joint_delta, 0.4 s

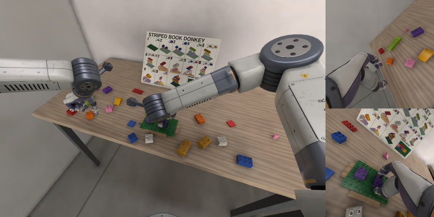R joints 104 13 -115 111 62 -84 126, 504 -15 776, 2 2 -100, 92 -39 1, 27, tips 14 25 124, 24 66 125, 7 67 124, -10 42 56, -22 41 51. L joints 118 47 -121 116 75 -97 130, 511 287 855, 0 0 -100, -42 -91 0, 48, tips 15 -15 124, 24 -78 125, 7 -78 125, -10 -40 66, -21 -39 59. Torso joints 529. Base. Head -2 46. Camera 130 -2 1242, 70 -2 -71, -3 -100 0

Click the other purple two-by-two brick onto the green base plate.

R539515514522529501478522t501489500i500512500m500511500r500497503l501497503 L446326542303543512473501t500500500m500499500r500500500l500500500 B500500500
